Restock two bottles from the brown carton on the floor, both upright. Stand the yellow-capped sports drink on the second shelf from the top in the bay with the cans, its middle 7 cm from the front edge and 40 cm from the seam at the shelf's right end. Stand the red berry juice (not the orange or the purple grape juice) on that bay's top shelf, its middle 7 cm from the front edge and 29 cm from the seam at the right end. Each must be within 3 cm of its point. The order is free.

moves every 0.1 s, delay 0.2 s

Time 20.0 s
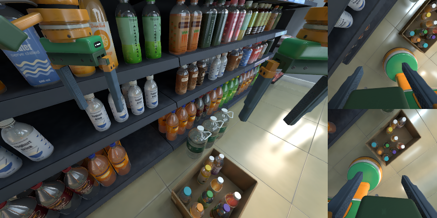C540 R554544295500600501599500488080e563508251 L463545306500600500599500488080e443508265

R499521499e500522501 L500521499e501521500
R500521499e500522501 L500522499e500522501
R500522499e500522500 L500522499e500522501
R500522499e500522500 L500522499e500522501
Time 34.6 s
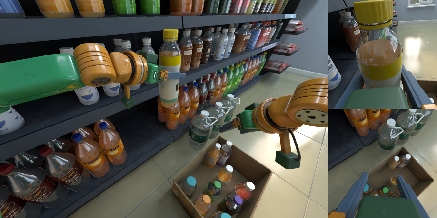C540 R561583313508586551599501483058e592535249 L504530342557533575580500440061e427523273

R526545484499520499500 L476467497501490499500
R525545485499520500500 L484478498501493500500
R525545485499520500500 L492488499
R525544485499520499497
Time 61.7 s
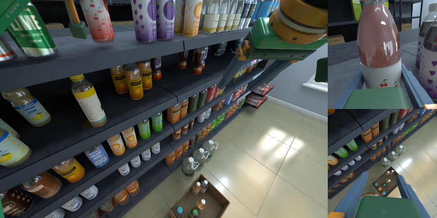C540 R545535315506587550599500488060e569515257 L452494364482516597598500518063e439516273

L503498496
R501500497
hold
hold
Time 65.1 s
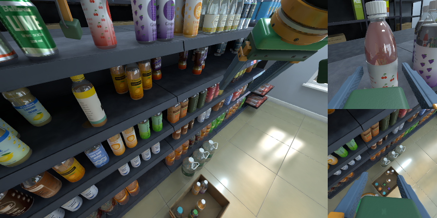C540 R545535315506587550599500488060e569515257 L456490350482518597598500518079e437512268

L525496480
L520499487
L511500493
hold
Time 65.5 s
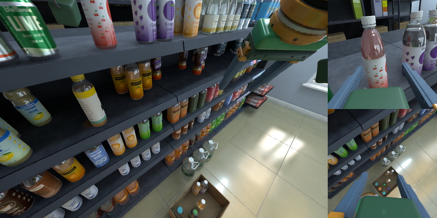C540 R545535315506587550599500488060e569515257 L466488341482519596598500519079e442509265

hold
hold
hold
L499500499
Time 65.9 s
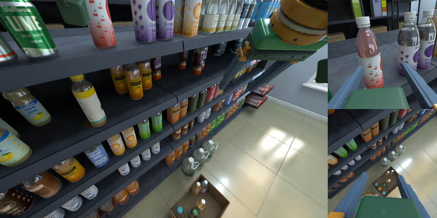C540 R545535315506587550599500488060e569515257 L467488341482519596598499518079e443509264

L499500500
hold
L499500499
hold
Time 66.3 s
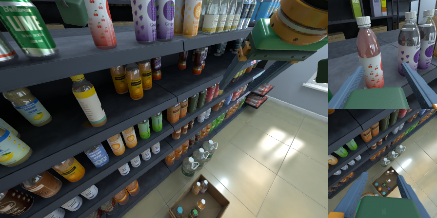C540 R545535315506587550599500488060e569515257 L467488341482519596598499518079e442509265

L499500498
hold
hold
hold
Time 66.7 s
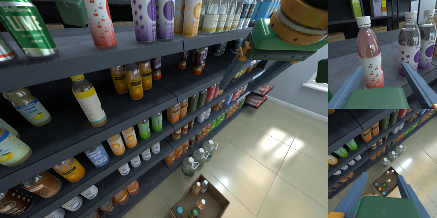C540 R545535315506587550599500488060e569515257 L467488341482519596598499518079e442509265

hold
hold
hold
hold
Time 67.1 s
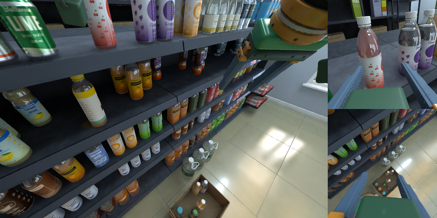C540 R545535315506587550599500488060e569515257 L466488341482519596598499518079e442509265

done
